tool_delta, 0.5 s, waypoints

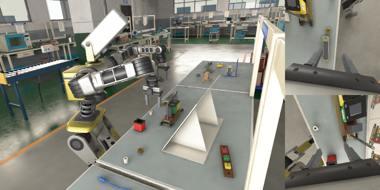R 37 493 1073, 1 100 1, 86 0 -52, 71. L 115 420 1365, 0 100 0, -78 0 62, 64. Base. Camera 612, -2 37 93, 100 6 0

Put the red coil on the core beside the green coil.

R379470523500499505500 L500500500 B500500500
